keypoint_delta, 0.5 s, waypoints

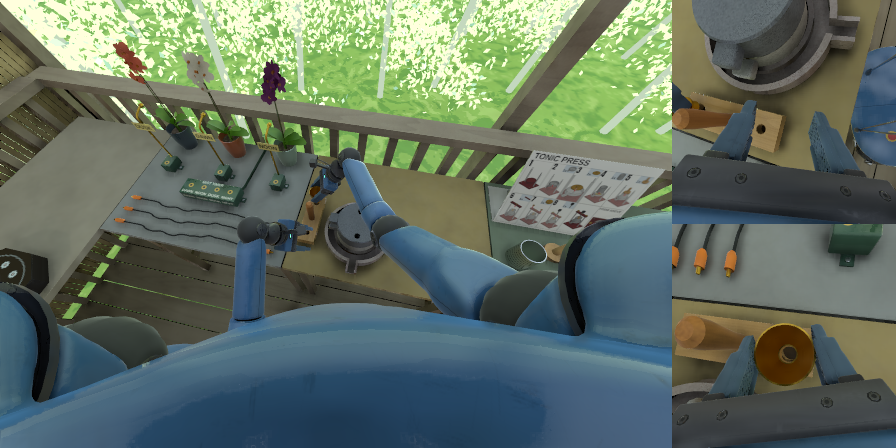R -84 751 528, -58 81 -5, -9 0 100, 57. L -101 708 307, 52 82 25, -12 36 -93, 58. Base. Camera 1614, 0 89 46, 100 0 0

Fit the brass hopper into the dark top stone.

R639391402481501556527501533 L500500500 B500500500
